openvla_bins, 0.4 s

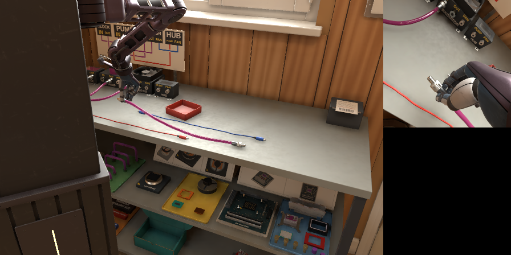R -258 -107 1261, -18 97 16, 42 -7 90, 7, tips 17 31 104, 19 52 106, 5 49 105, -8 36 47, -18 35 42. Base. Camera 592, 2 -88 -48

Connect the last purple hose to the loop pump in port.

130 130 123 120 128 134 0 128 128 128 128 128 128 128 128 128 128 128 128 128 128 128 128 128 128
